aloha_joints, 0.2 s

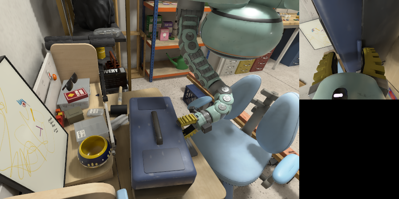R joints -117 15 -15 7 -94 -31 19, 85 433 158, 65 71 -28, -25 -15 -96, 57. Torso joints 470. Camera 41 879 649, 31 -71 -63, -90 -44 6
[-2.044, 0.256, -0.254, 0.122, -1.639, -0.533, 0.329, 0.66, 0.470]

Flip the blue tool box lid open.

[-2.039, 0.255, -0.250, 0.124, -1.641, -0.530, 0.324, 0.40, 0.470]
